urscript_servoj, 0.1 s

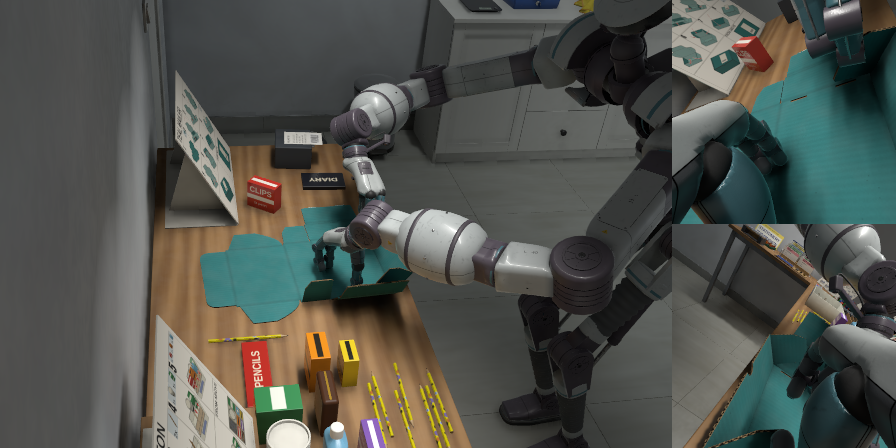R joints 78 43 -59 98 101 -62 -53, 677 -65 81, 1 21 -98, -1 98 21, 22, tips 24 29 133, 25 89 135, 8 54 93. L joints 93 37 -82 87 86 -48 -22, 779 50 22, 1 -1 -100, -41 91 -1, 86, tips 21 -3 152, 29 -109 154, 5 -109 153. Torso joints 451. Base. Camera 1208 1431 1147, -23 -79 -56, -97 24 7
servoj([1.3666, 0.7574, -1.0350, 1.7072, 1.7641, -1.0856, -0.9204]) # right
rq_move(207) # right
set_thumb([0.024, 0.029, 0.133]) # right
set_index([0.025, 0.089, 0.135]) # right
set_middle([0.008, 0.054, 0.093]) # right
servoj([1.6311, 0.6525, -1.4316, 1.5155, 1.4968, -0.8318, -0.3865]) # left
rq_move(71) # left
set_thumb([0.021, -0.003, 0.152]) # left
set_index([0.029, -0.109, 0.154]) # left
set_middle([0.005, -0.109, 0.153]) # left
set_torso([0.451])
set_base([0.000, 0.000, 0.0000])

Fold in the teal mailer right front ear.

servoj([1.3819, 0.7841, -1.0035, 1.6946, 1.7457, -1.0515, -0.8342]) # right
rq_move(208) # right
set_thumb([0.025, 0.029, 0.133]) # right
set_middle([0.008, 0.055, 0.093]) # right
servoj([1.6055, 0.6463, -1.4376, 1.4921, 1.4975, -0.8087, -0.4134]) # left
rq_move(76) # left
set_thumb([0.022, -0.006, 0.153]) # left
set_index([0.030, -0.110, 0.155]) # left
set_middle([0.006, -0.110, 0.155]) # left
set_torso([0.450])
set_base([0.000, 0.000, 0.0004])
